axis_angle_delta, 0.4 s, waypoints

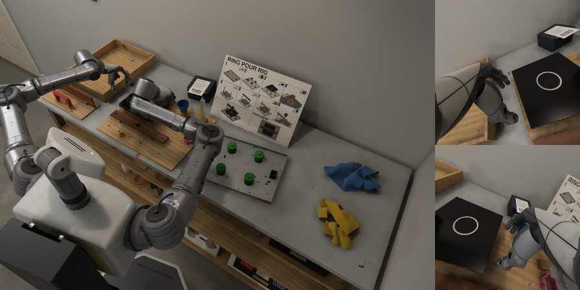R 706 123 971, 5 20 -98, 95 -31 -2, 73, tips 11 6 134, 26 96 135, 6 95 135, -11 43 71. L 757 364 972, -4 -21 -98, -99 10 2, 73, tips 11 -6 134, 26 -95 136, 7 -96 135, -11 -44 71. Base. Camera -227 -526 2002, 60 23 -77, 36 -93 0

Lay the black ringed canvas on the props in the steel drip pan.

right position: 0.0 0.0 -2.4; rotation: -0.53 -0.49 0.69 0.6; gripper: 7.3; thumb: 0.0 0.0 0.0; index: 0.0 0.1 0.0; middle: 0.0 0.1 0.0; ring: 0.0 0.0 0.0
left position: 0.0 0.0 -2.5; rotation: -0.38 -0.89 0.26 0.1; gripper: 7.3; thumb: 0.0 0.0 0.0; index: 0.0 0.0 0.0; middle: 0.0 0.1 0.0; ring: 0.0 0.0 -0.1
base: 0.0 0.1 0.0
